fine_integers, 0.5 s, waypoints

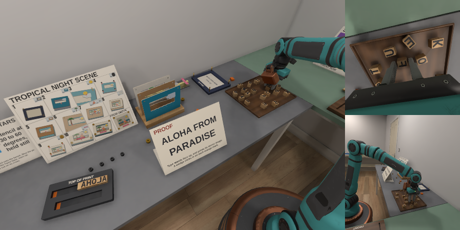R 558 -445 33, 0 0 -100, -100 9 0, 33. Base. Camera 253 432 632, 57 -37 -73, -59 -80 -6
55820,-44496,3259,21202,-23164,-82,3302,0,0,0

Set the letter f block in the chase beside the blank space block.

55860,-44507,2736,21205,-23168,-79,2,-3,1,-4
